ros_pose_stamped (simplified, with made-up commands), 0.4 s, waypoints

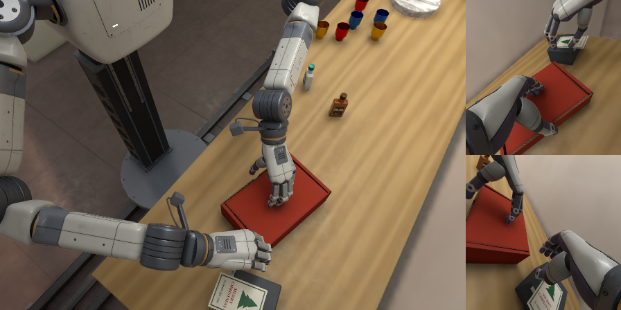R 632 -193 125, 28 15 -95, 59 75 30, 34, tips 15 22 124, 21 71 125, 4 71 125, -12 72 121, -28 74 110. L 549 -30 94, -13 -24 -96, -93 36 4, 84, tips 15 3 124, 21 -97 125, 4 -94 125, -12 -99 121, -28 -98 106. Base. Camera 705 -334 823, -33 39 -86, 76 65 0
right_pose: {position: {x: 0.6318, y: -0.1932, z: 0.1254}, orientation: {x: 0.333, y: 0.929, z: 0.120, w: 0.108}}
right_gripper: {position: 0.0341}
right_thumb: {thumb_x: 0.0148, thumb_y: 0.0222, thumb_z: 0.1240}
right_index: {index_x: 0.0207, index_y: 0.0711, index_z: 0.1253}
right_middle: {middle_x: 0.0041, middle_y: 0.0714, middle_z: 0.1254}
right_ring: {ring_x: -0.0122, ring_y: 0.0721, ring_z: 0.1214}
right_little: {little_x: -0.0276, little_y: 0.0737, little_z: 0.1096}
left_pose: {position: {x: 0.5490, y: -0.0300, z: 0.0939}, orientation: {x: 0.562, y: -0.815, z: 0.061, w: 0.122}}
left_gripper: {position: 0.0839}
left_thumb: {thumb_x: 0.0146, thumb_y: 0.0034, thumb_z: 0.1245}
left_index: {index_x: 0.0213, index_y: -0.0969, index_z: 0.1252}
left_middle: {middle_x: 0.0039, middle_y: -0.0942, middle_z: 0.1254}
left_ring: {ring_x: -0.0124, ring_y: -0.0986, ring_z: 0.1213}
left_little: {little_x: -0.0281, little_y: -0.0978, little_z: 0.1058}
base: {forward: 0.0000, left: 0.0000, turn_left: 0.000}

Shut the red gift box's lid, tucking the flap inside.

right_pose: {position: {x: 0.6049, y: -0.2388, z: 0.1164}, orientation: {x: 0.431, y: 0.863, z: 0.210, w: 0.156}}
right_gripper: {position: 0.0345}
right_thumb: {thumb_x: 0.0149, thumb_y: 0.0219, thumb_z: 0.1240}
right_index: {index_x: 0.0207, index_y: 0.0713, index_z: 0.1253}
right_middle: {middle_x: 0.0041, middle_y: 0.0716, middle_z: 0.1254}
right_ring: {ring_x: -0.0122, ring_y: 0.0721, ring_z: 0.1215}
right_little: {little_x: -0.0276, little_y: 0.0735, little_z: 0.1096}
left_pose: {position: {x: 0.5477, y: -0.0297, z: 0.0898}, orientation: {x: 0.563, y: -0.814, z: 0.057, w: 0.128}}
left_gripper: {position: 0.0852}
left_thumb: {thumb_x: 0.0148, thumb_y: 0.0035, thumb_z: 0.1244}
left_index: {index_x: 0.0212, index_y: -0.0970, index_z: 0.1252}
left_middle: {middle_x: 0.0039, middle_y: -0.0965, middle_z: 0.1253}
left_ring: {ring_x: -0.0131, ring_y: -0.0943, ring_z: 0.1221}
left_little: {little_x: -0.0282, little_y: -0.0979, little_z: 0.1058}
base: {forward: 0.0000, left: -0.0001, turn_left: 0.000}
